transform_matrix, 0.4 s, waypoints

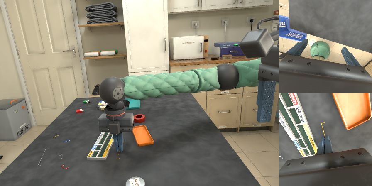R 989 -338 812, 0 0 -100, -99 16 0, 1. L 702 19 1039, 0 0 -100, 0 -100 0, 110. Camera 929 258 1194, -4 -95 -30, -100 6 -7
right matrix: -0.161 -0.987 0.000 0.989 -0.987 0.161 0.000 -0.338 0.000 0.000 -1.000 0.812; gripper: 0.001
left matrix: 1.000 0.000 -0.002 0.702 0.000 -1.000 0.002 0.019 -0.002 -0.002 -1.000 1.039; gripper: 0.110

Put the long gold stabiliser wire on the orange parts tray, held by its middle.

right matrix: -0.152 -0.988 -0.001 0.987 -0.988 0.152 0.001 -0.340 -0.001 0.001 -1.000 0.822; gripper: 0.004
left matrix: 1.000 0.000 -0.003 0.702 0.000 -1.000 0.003 0.019 -0.003 -0.003 -1.000 1.039
